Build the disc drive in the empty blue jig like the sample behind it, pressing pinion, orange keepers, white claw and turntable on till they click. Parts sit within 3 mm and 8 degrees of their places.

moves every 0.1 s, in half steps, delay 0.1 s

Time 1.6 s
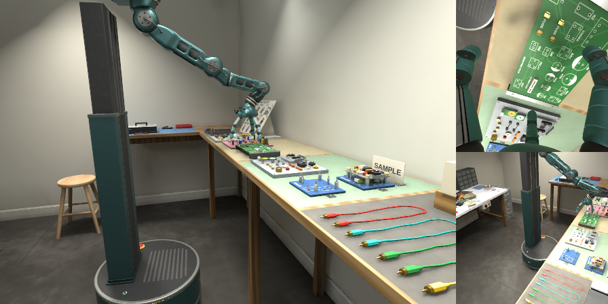C512 R526548582500600500599500514148t500416653i573542653m427542653e483465575

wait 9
R501500497
R508502488500494496500
R520504473501486491500
R530500450500476489500
R540490426499466487500
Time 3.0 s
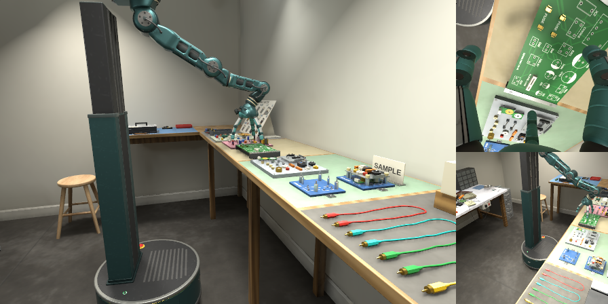C512 R528548579503600500598497518148t500416653i573542653m427542653e483466574

R545480405498456490500
R542470393495452493500
R537458387493450498500
R527452387493448503500
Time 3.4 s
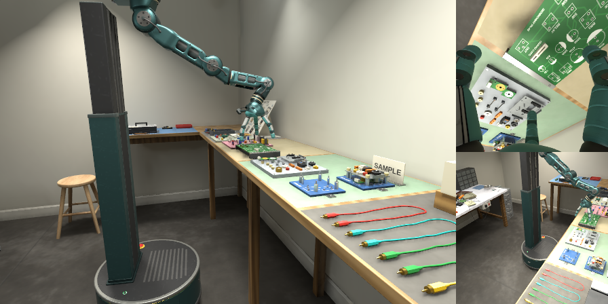C512 R536544561509600501589491545148t500416653i573542653m427542653e484464566

R519444389494448507500
R514438392495448508500
R512434392495446510500
R511434397497448510500
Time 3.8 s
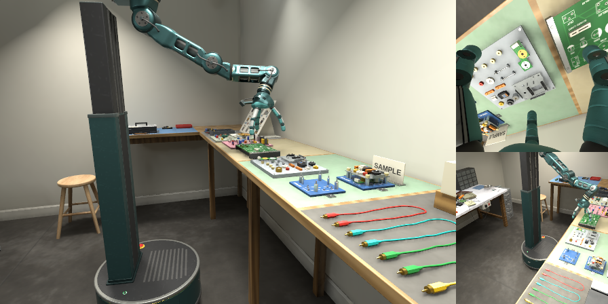C512 R541533538505600501567496574148t500416653i573542653m427542653e485463557

R511438408498452505500
R508446422499458503500
R506460444499470503500
R504474466498480501500
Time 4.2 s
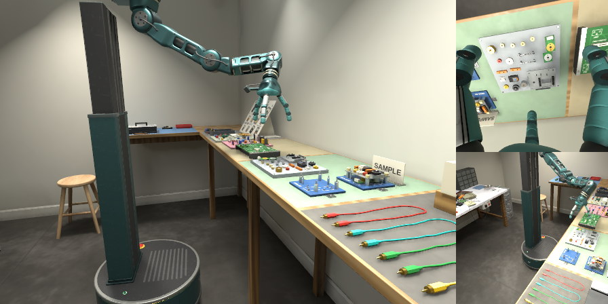C512 R543521519501600500538499592148t500416653i573542653m427542653e484461549

R503488486
R500498496500496500500
hold
hold
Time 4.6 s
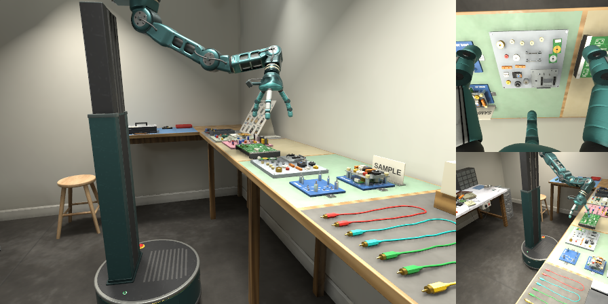C512 R543517514500600500529500596148t500416653i573542653m427542653e484461547

hold
B500500496
B500500488
B500500478
R499500498 B500500468
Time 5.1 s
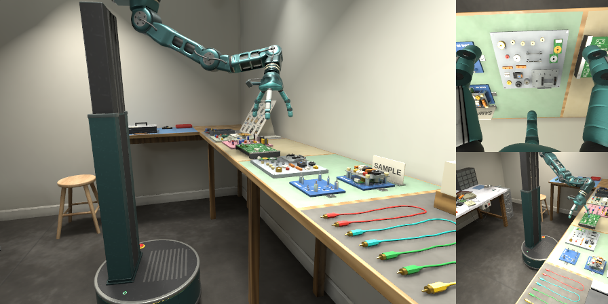C512 R543517513500600500530500595148t500416653i573542653m427542653e484461545

B500500460
R498500496 B500500452
B500500445
B500500438
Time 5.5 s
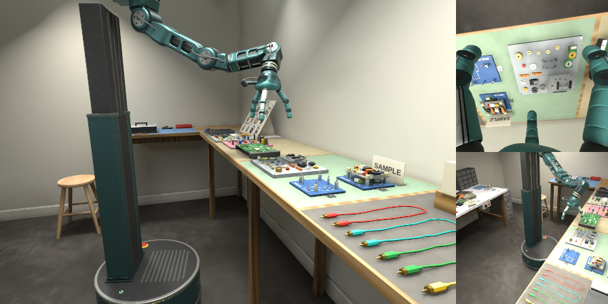C512 R537517497500600500540500591148t500416653i573542653m427542653e482461536

R499500498500502500500 B500500432
B500500427
B500500421
B500500418
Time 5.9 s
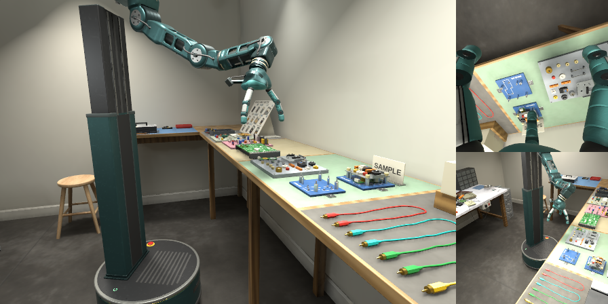C512 R522517470500600500558500582148t500416653i573542653m427542653e476460519

B500500415
B500500413
B500500411
B500500411
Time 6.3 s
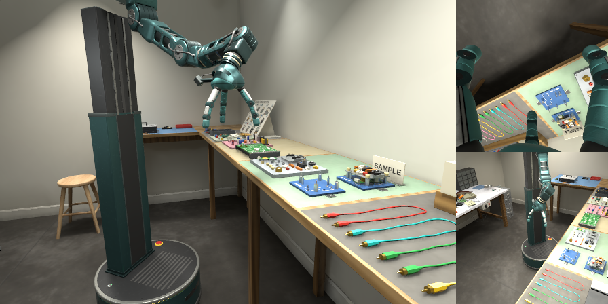C512 R497517442500600500575500566148t500416653i573542653m427542653e463460501

B500500413
B500500416
B500500418
B500500422
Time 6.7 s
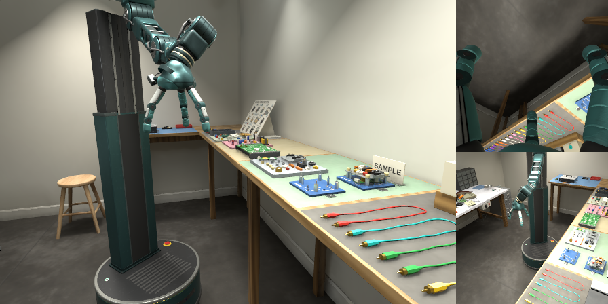C512 R464517420500600500589500545148t500416653i573542653m427542653e446460485

B500500427
B500500433
B500500439
B500500447
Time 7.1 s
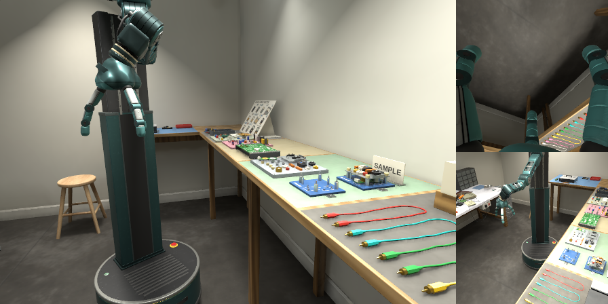C512 R433517409500600500597500525148t500416653i573542653m427542653e429460476

B500500454
B500500462
R504500500 B500500471
B500500480
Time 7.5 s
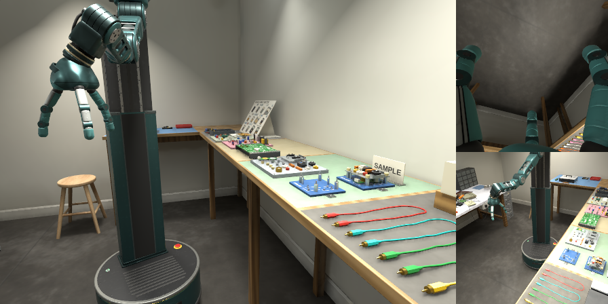C512 R412517405500600500599500512148t500416653i573542653m427542653e417460471

R504498500 B500500489
R504498502500498500500 B502500496
B508500501
B518500502
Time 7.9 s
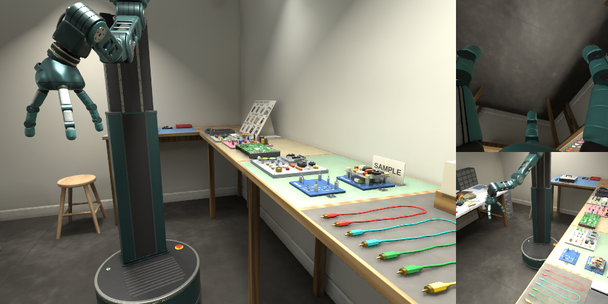C512 R406517404500600500600500508148t500416653i573542653m427542653e414460470

B528500501
B537500501
B545500501
B553500501
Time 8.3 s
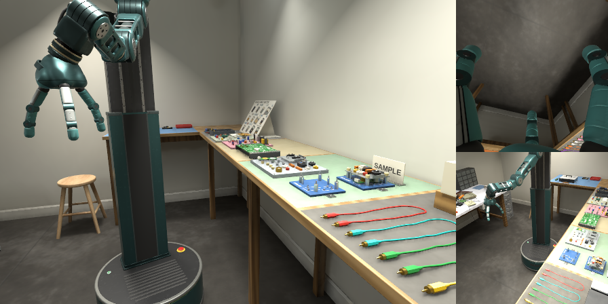C512 R412517396501600500600500509148t500416653i573542653m427542653e419461462

R500502498 B559500501
B565500501
B569500501
B572500501
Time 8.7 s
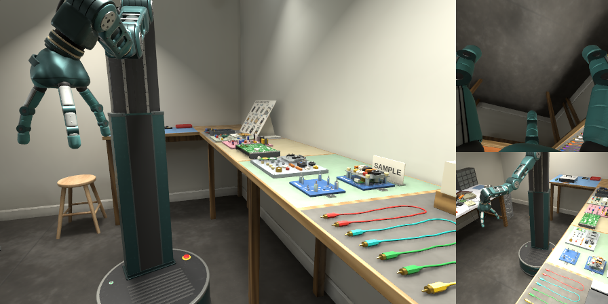C512 R424517375500600500600500509148t500416653i573542653m427542653e431461442

B573500501
B574500501
B573500501
B570500501
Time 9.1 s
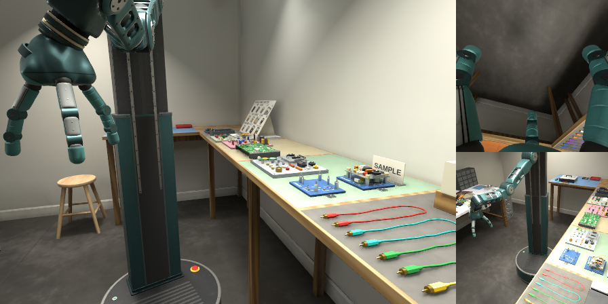C512 R439517349500600500600500509148t500416653i573542653m427542653e446461416

B567500501
B562500501
B556500500
B548500500
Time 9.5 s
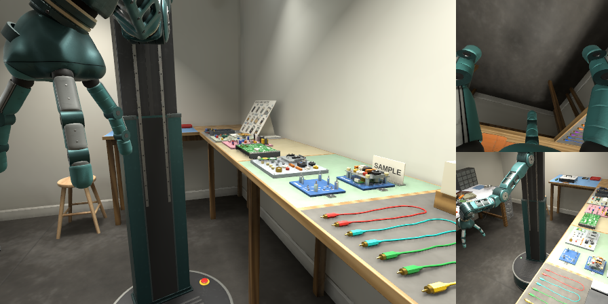C512 R454518325500600500600500510148t500416653i573542653m427542653e461461392

B540500500
R498496504 B531500501
B523500501
B513500500
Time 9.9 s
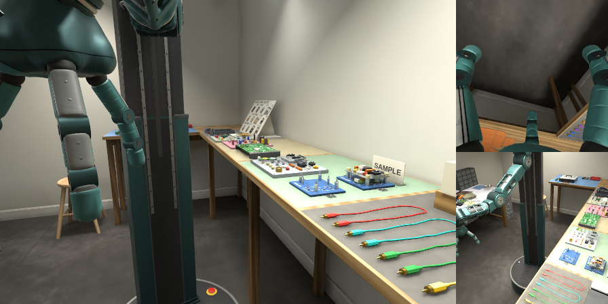C512 R463518310500600500600500510148t500416653i573542653m427542653e470461377

B504500501
B500500507
B499500516
B500500527
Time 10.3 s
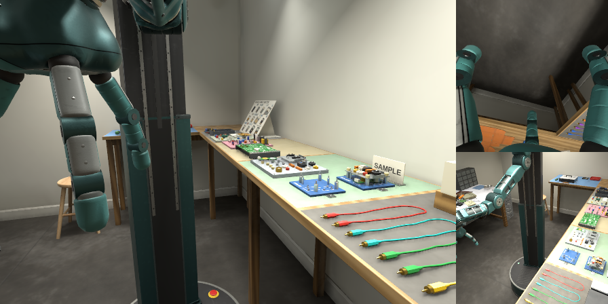C512 R466517307500600500599500510148t500416653i573542653m427542653e472460375

R504502498 B500500537
R506502498 B501500546
B500500553
B500500560
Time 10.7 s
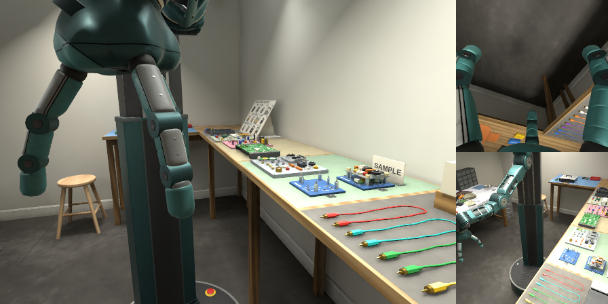C512 R481517310500600500598500520148t500416653i573542653m427542653e480460377

R500498502 B500500567
B500500574
R502500501 B500500578
B500500582
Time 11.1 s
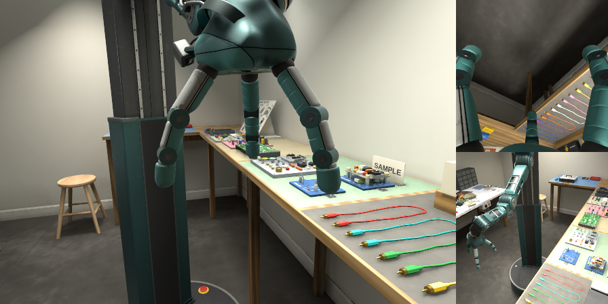C512 R509517319500600500593500538148t500416653i573542653m427542653e496460384

R502500501 B500500585
B500500586
B500500587
B500500586
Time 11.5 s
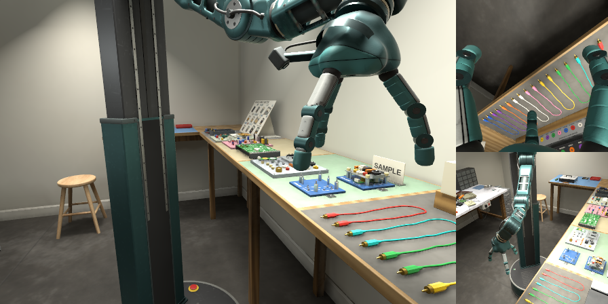C512 R542517337500600500581500559148t500416653i573542653m427542653e514460398

B500500585
R500500500 B500500582
B500500579
B500500573
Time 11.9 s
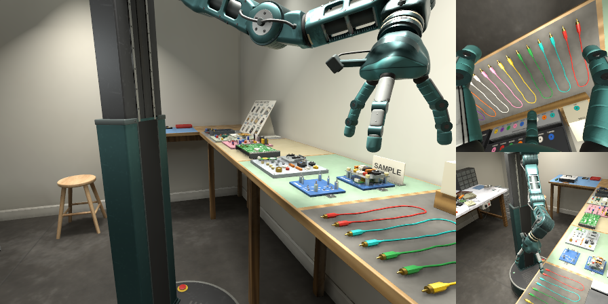C512 R570517363500600500565500576148t500416653i573542653m427542653e528460415

B500500567
B500500561
R499500498 B500500554
B500500545
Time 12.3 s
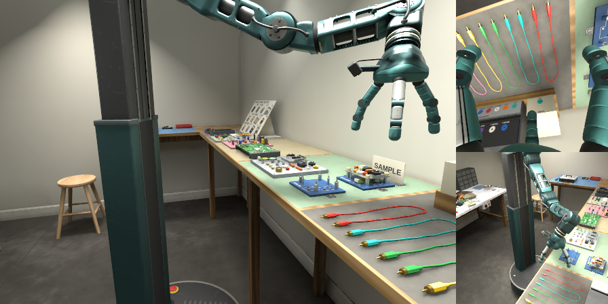C512 R587517389500600500548500587148t500416653i573542653m427542653e536460432

R498500497 B500500536
B500500527
B500500518
R499500498
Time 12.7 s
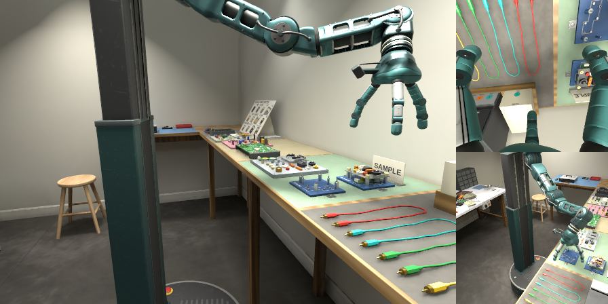C512 R595517404500600500539500592148t500416653i573542653m427542653e539461441

hold
hold
B500500500 E507502
E529509
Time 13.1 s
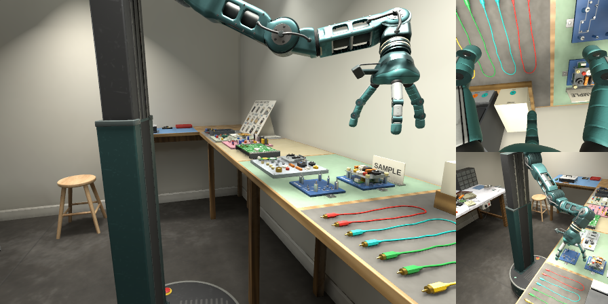C512 R595517406500600500537500593148t500416653i573542653m427542653e539461443

E561519
E593529
E612534
E612534
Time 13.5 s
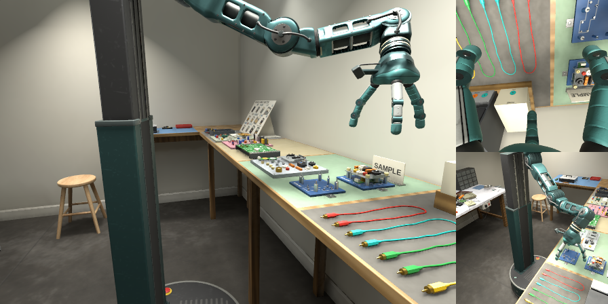C512 R595517406500600500537500593148t500416653i573542653m427542653e539461443

E593528
E559518
hold
hold
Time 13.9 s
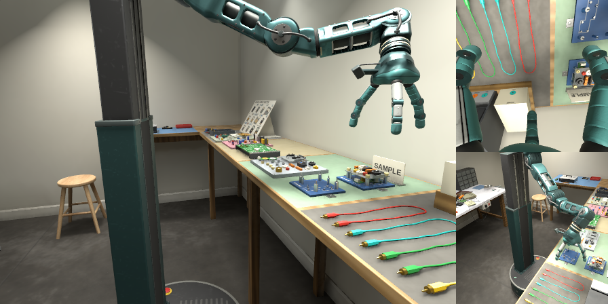C512 R595517406500600500537500593148t500416653i573542653m427542653e539461443

hold
hold
hold
hold
R490500522500496500500t500503500i497498500m503498500
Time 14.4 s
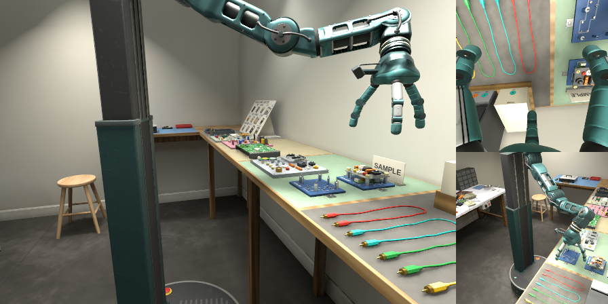C512 R595517406500600500537500593148t500416653i573542653m427542653e539461443

R479500547500492500500t500509500i493496500m507496500
R464504573500486500500t500512500i490494500m510494500
R457502590500480500500t500510500i491495500m509495500
R451506601500476500500t500507500i491495500m509495500
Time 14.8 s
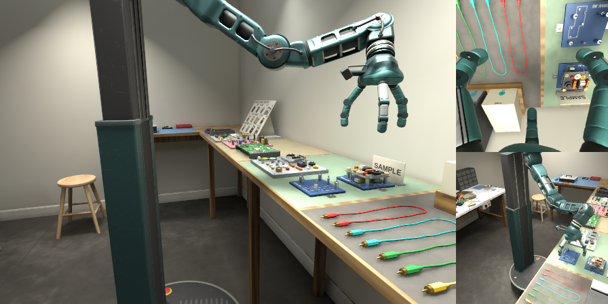C512 R591518416500600500531500595131t500426653i564537653m436537653e534470448

R450506603500472502500t500505500i491495500m509495500
R451508601500466502500t500505500i491495500m509495500
R453508599502462500500t500506500i491495500m509495500
R453510599502460500500t500507500i490495500m510494500
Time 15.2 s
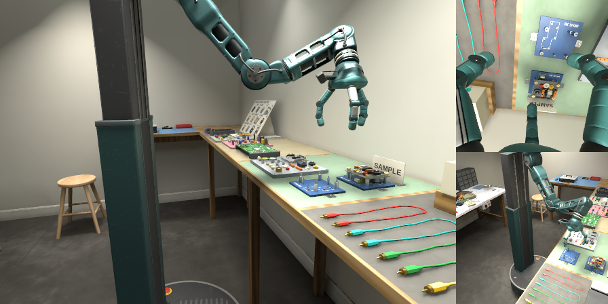C512 R580519437500600499509501600110t500434653i553531653m447531653e522484459

R453510599500460500500t500508500i490494500m510494500
R453510599500462502500t500508500i490494500m510494500
R451512601502464502500t500508500i490494496m510494496
R453516599502464500500t500508500i490494491m510494491
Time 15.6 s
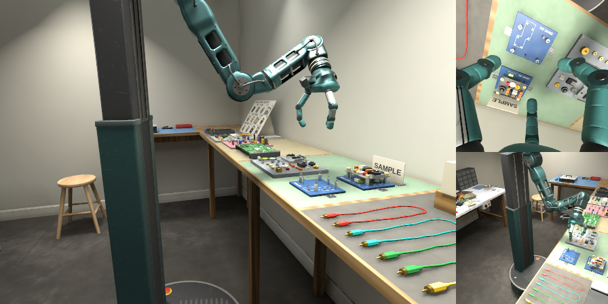C512 R571521457500600499482501598085t500443653i542524653m458524653e510492468

R453518599502466500500t500508500i490494487m510494487
R453518599500466500500t500510497i490494488m510494488
R451520599500468500500t500512492i490494492m510494492
R451524597502470500500t500512488i491495496m509495496
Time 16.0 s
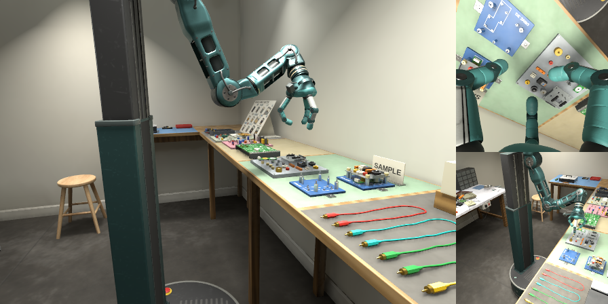C512 R561524478500600499458501591056t500455651i528516639m472516639e499497475

R453526597502474502500t500512487i492495499m508495499
R455528597502480502500t500511491i491495499m507496499
R456530595502484500500t500508496i495497500
R454534593502484500500t500506499i495497500m505497500
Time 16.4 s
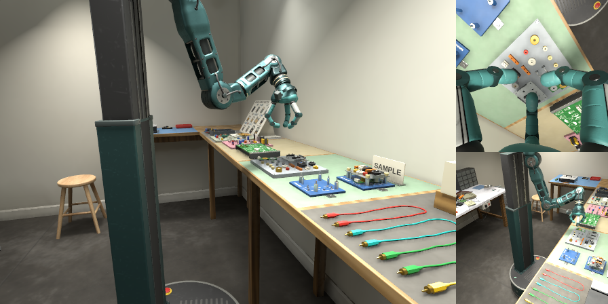C512 R551530498500600499443501582031t500471637i518510637m482511636e491499479

R454540593502486500500t500505500i498499500
R456548592t500505500
R459552588502500500500t500507500
R463562580500510500500
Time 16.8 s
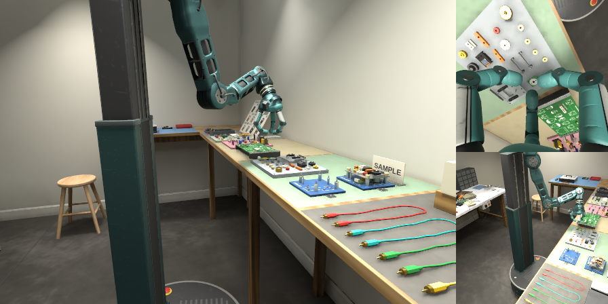C512 R542539517500600499437501578021t500477637i515509637m485508637e487499484

R466572571502522500500t500500499i499500500
R474576554502534500500t500502498i495497497m504497497
R483570536502540500500t500502500i499500500m499500500
R492550519500534500500t500503499i497498498m503498498
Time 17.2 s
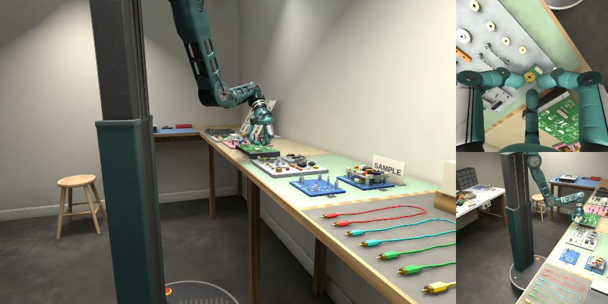C512 R536553530500600499452501588016t500481635i513507635m487507635e488496491

R497530506500524500500t500501501i502501501m498501501
R500518500502518500500
R500514500502514500500
R500508500
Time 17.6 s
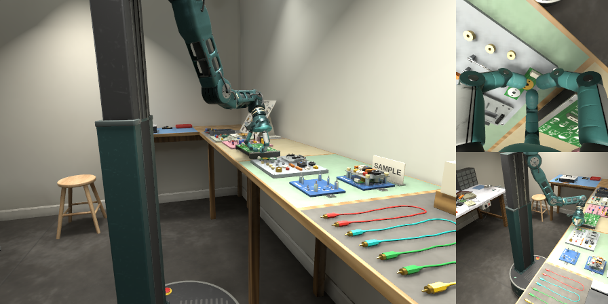C512 R535560531500600500467500595016t500483636i514508636m486508636e490494495

R500504500500502500500
hold
hold
R500514500
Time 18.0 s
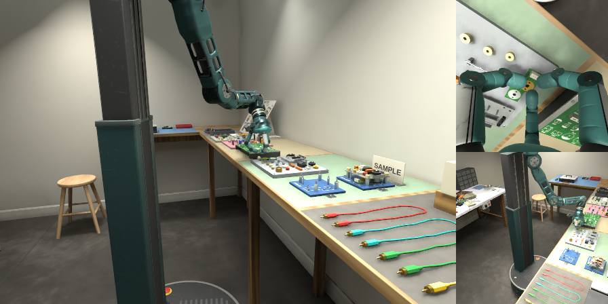C512 R535561532500600500469500595017t500483636i514508636m486508636e491494495

R498530500
R498534500
R498526500
R500514500
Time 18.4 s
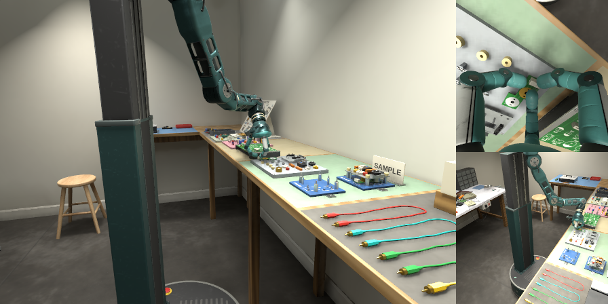C512 R534566531500600500469500595017t500483636i514508636m486508636e491494496

hold
hold
hold
Rt500505500i496498500m504498500
hold
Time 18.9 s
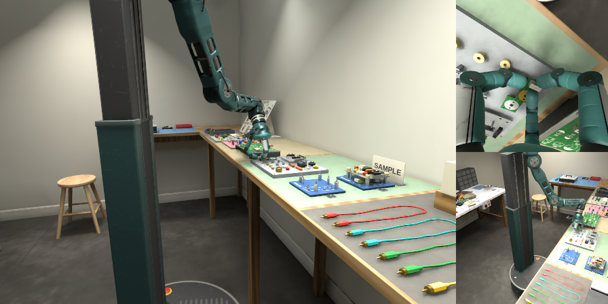C512 R535567532500600500469500595017t500483636i514508636m486508636e492494496

Rt500505500i496498500m504498500
Rt500501499i498499499m502499499
Rt500502498i496498497m504498497
Rt500504497i493496495m507496495
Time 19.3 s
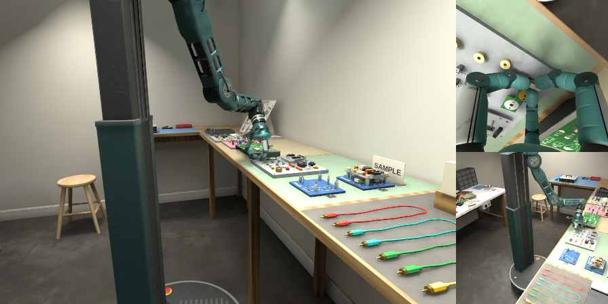C512 R534567532500600500469500595009t500488636i511507637m489507637e492494496

Rt500504497i492495494m508495494
Rt500503498
hold
hold
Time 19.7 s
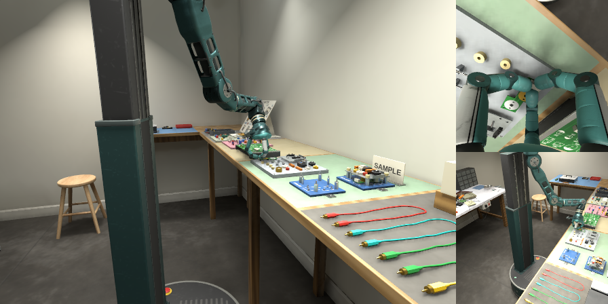C512 R534567532500600500469500595007t500491634i511507636m489507636e492494496

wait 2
R501486492500502500500
R506470481
R515464452m509495493
R522468425i491495493
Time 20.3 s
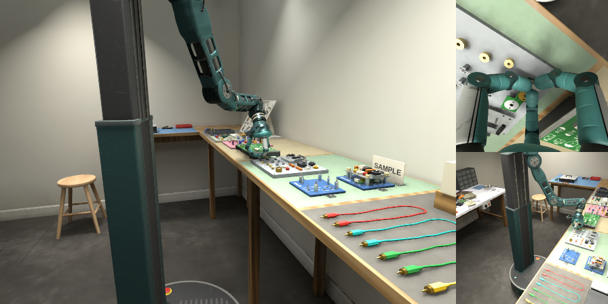C512 R535564530500600500470500595007t500491634i511507636m489507636e491494495

R528474404500502500500
R532480396
R532486394
R530490394500502500500
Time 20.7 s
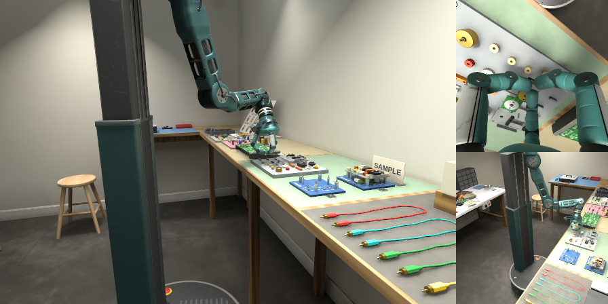C512 R540558512500600500471499596007t500491634i511507636m489507636e488499483

R530492394
R530494394498502500500i491496493
R532496394m509496493
R532498394498502500500
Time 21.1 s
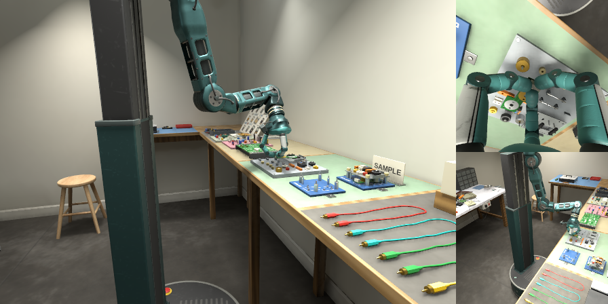C512 R547557490499600501472499596007t500491634i511507636m489507636e485501474

R532500394t500501500
R532502394498502500500
R532502394i491496493
R532504396498502498500i491496493m509496493
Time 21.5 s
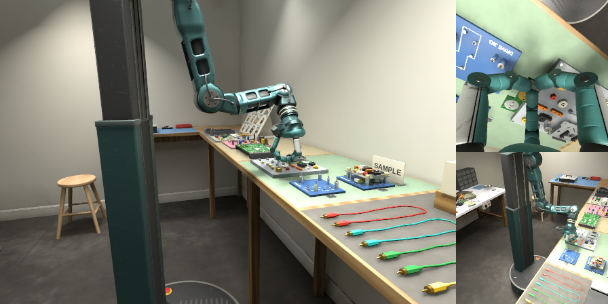C512 R553556469499600501473499596007t500491634i511507636m489507636e485501469

R531508398i491496493m509496493
R530512406500502500500i491496493m509496493
R521516429i491496493m509496493
R514518458i491496493m509496493
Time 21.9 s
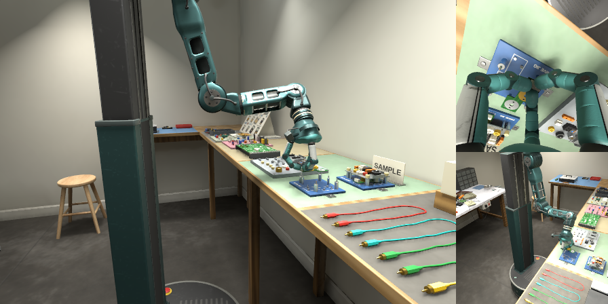C512 R559558448499600501474499597007t500490634i511507636m489507636e489500465

R508512481i491496493m509496493
Ri491496493m509496493
Ri491496493m509496493
Ri491496493m509496493
